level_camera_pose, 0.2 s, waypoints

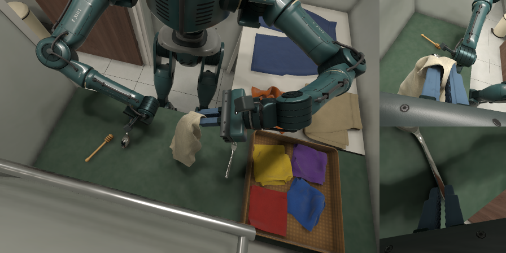R -222 725 313, -50 85 16, -80 -53 28, 8. L 31 394 171, -87 48 11, 12 0 99, 8. Base. Camera 1530, 4 93 36, 100 -5 0
R445681328450585516420447528008 L508599293413548511512500599008 B500500500

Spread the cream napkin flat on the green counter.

R445681328450585517419448528022 L508599293413548511512500599005
